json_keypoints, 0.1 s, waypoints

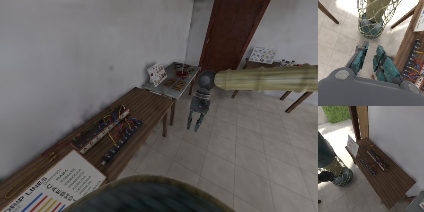R 509 4 420, -39 1 -92, 1 100 1, 24. Base. Head 23 42. Camera 127 32 858, 69 29 -66, 39 -92 0
{"arm": {"points": [555.6, 2.2, 530.6, 509.1, -18.4, 419.8, 509.6, 25.6, 420.1]}, "base": [0.0, 0.0, 0.000], "head": [0.399, 0.727]}

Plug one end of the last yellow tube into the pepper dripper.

{"arm": {"points": [555.0, 2.6, 530.8, 510.1, -18.3, 419.3, 510.6, 25.6, 419.5]}, "base": [-74.4, -0.1, 0.001], "head": [0.392, 0.727]}
